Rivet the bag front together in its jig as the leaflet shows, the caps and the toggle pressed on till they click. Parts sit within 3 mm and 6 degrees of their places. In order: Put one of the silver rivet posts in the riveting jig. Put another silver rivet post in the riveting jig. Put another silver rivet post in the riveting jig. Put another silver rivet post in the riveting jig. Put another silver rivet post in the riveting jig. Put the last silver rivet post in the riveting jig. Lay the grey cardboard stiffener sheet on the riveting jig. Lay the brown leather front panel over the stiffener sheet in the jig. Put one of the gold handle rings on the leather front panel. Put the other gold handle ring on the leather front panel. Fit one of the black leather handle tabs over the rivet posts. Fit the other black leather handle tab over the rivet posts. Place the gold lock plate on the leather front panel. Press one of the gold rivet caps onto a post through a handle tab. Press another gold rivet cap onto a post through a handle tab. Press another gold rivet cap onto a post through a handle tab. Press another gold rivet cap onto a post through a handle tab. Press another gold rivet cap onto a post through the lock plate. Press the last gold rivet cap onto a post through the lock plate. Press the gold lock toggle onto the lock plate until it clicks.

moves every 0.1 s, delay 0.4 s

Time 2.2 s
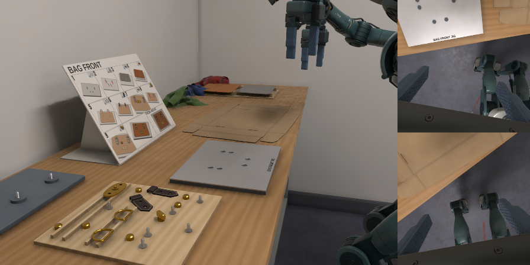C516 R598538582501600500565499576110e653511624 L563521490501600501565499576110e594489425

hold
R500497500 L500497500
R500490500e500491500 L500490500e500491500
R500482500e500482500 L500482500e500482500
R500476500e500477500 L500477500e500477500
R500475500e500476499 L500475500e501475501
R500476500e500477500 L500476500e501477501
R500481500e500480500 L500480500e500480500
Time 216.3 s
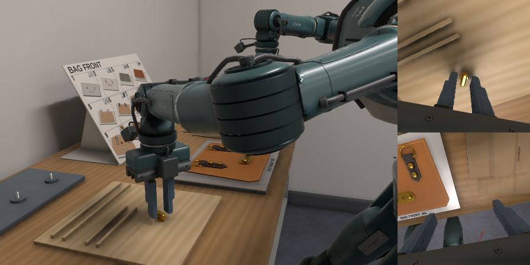C516 R547553525500600500531500595092e606505571 L480587410500600500583500556022e513520343

L500500500
hold
hold
hold
hold
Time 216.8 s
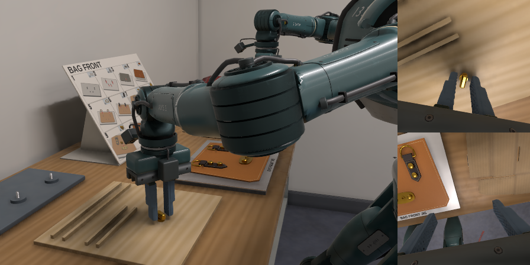C516 R547553525500600500531500595092e606505571 L480588410500600500583500556021e513521343

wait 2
L500492500
L501483501500501500500
L503474505500503501500
L507472511500506500500
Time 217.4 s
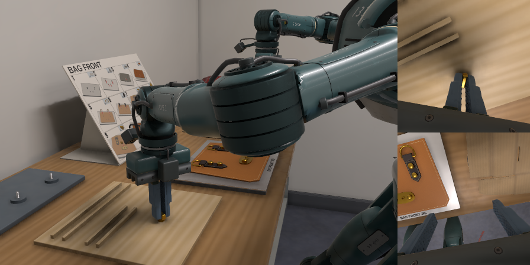C516 R547553525500600500531500595092e606505571 L480588410500600500583500556008e513521343

L516479525500510500500
L524491537500514500500e487496521
L529498543500515500500
L530499545500515499500
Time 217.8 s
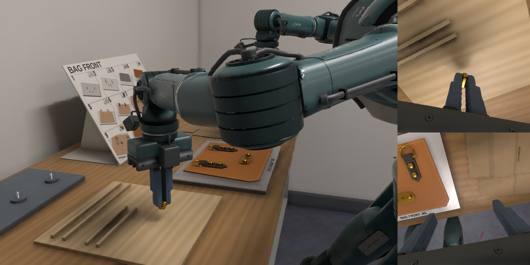C516 R547553525500600500531500595092e606505571 L481580411499600500585500553008e513519343

L530500544500515499500
L530500545501516500500
L530500544501516500500
L530500545500515500500
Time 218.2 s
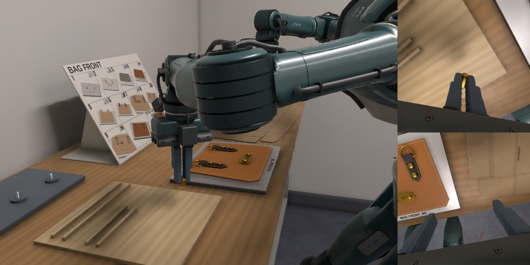C516 R547554525500600500531500595092e606505571 L491576426500600500593501536008e508517351

L530500544500515500500
L531500545500515500500e496500547
L530500544501515500500
L529500544501515500500
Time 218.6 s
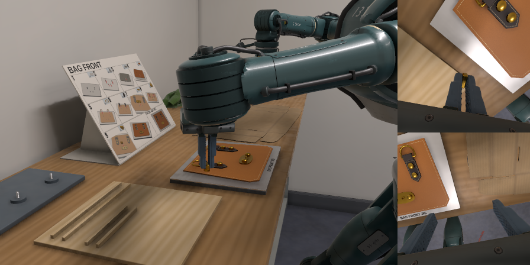C516 R547553525500600500531500595092e606505571 L504576445500600500599500513008e502520367

L528500542500515499500
L526500538500514500500
L523502533501512500500
L518505526501509500500
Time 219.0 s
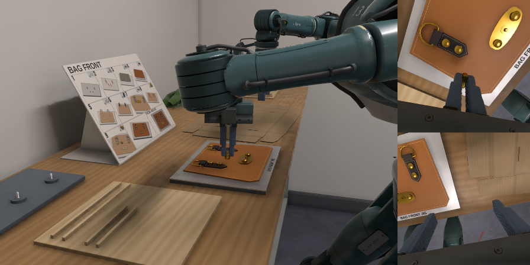C516 R547553525500600500531500595092e606505571 L517576464500600500600500491008e501520388

L512509517500505500500
L506511509500502500500
L502508503
hold
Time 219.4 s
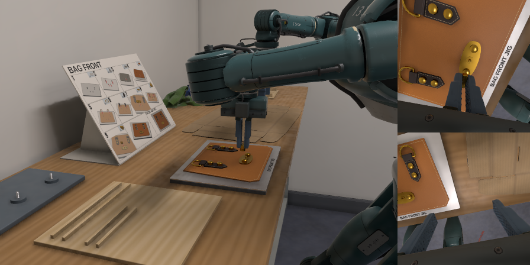C516 R547553526500600500531500595092e606505571 L528577479500600500596500472008e504521406

hold
hold
L499503500
L498506500
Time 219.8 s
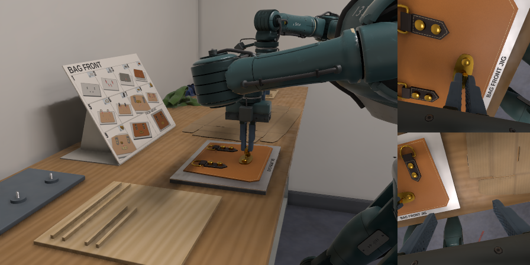C516 R547553525500600500531500595092e606505571 L530580483500600500595500469008e506523411

L498507500
L499506500
L500506500
L500506500
L500504500500501500500
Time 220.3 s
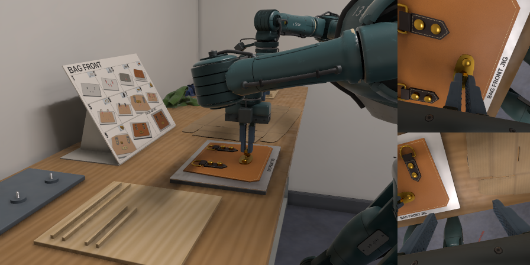C516 R547553525500600500531500595092e606505571 L530582483500600500595500469008e506524411

L500504500
L500504500500500500500
hold
hold
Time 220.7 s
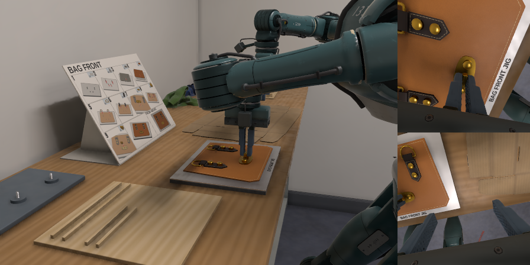C516 R547553525500600500531500595092e606505571 L530584483500600500595500469008e507525411

L500502500
L500500500500500500514
L500500500500500500507
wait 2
L500499500
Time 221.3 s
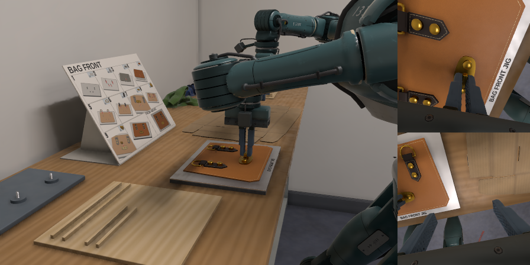C516 R547554525500600500531500595092e606505571 L530584483500600500595500469008e507525411

L500493500
L500485500e497488500
L500474500
L501465498500500500540
L504458490500500500540
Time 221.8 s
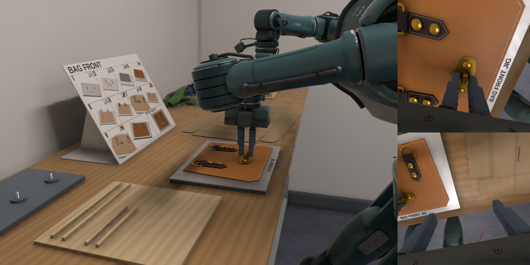C516 R547553525500600500531500595092e606505571 L530584483500600500595500469015e507525411

L508457480500500500540
L513464470500500500540
L516472463500500500540
L516478462499500500533
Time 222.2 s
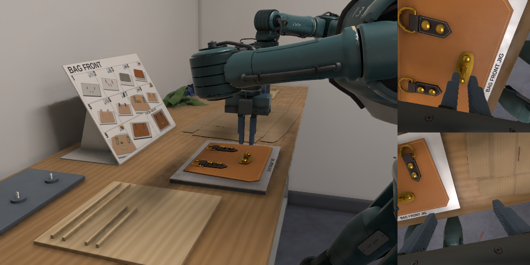C516 R547553526500600500531500595092e606505571 L530574482500600500595500469020e505519411

L514482467
L511486474
L508489481e497486487
L504494490e498487492
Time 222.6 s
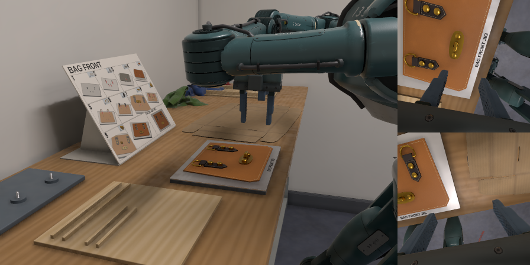C516 R547553525500600500531500595092e606505571 L535558471499600501595501468056e502513403

L502498497
hold
hold
hold
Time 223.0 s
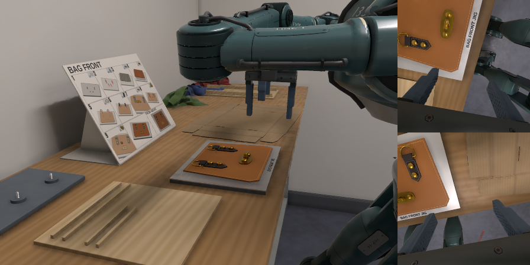C516 R547554525500600500531500595092e606505571 L539552459499600500595501468080e500508395

hold
hold
hold
hold
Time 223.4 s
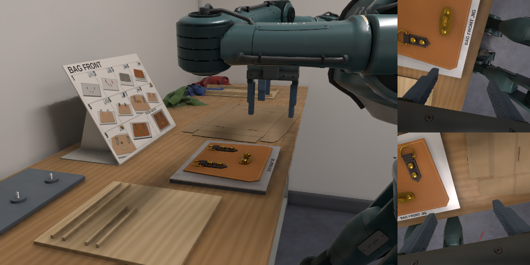C516 R547553525500600500531500595092e606505571 L540551458500600500595500469080e500507395

hold
hold
hold
hold
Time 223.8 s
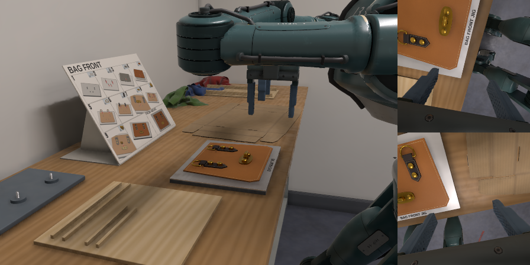C516 R547553525500600500531500595092e606505571 L540551458500600500595500468080e500507395

done
